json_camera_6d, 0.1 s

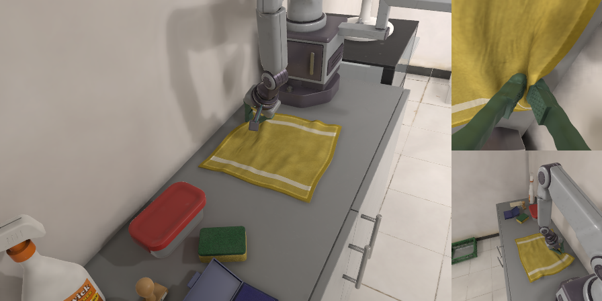R 77 -90 994, -17 36 92, -82 -57 8, 3. Camera 1434, -11 -76 -64
{"arm": {"position": [0.077, -0.090, 0.994], "rotation": [-0.552, 0.736, -0.392, -0.817, -0.572, 0.078], "gripper": 0.003}}

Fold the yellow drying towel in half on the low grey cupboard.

{"arm": {"position": [0.083, -0.091, 0.988], "rotation": [-0.594, 0.709, -0.381, -0.752, -0.657, -0.050], "gripper": 0.000}}
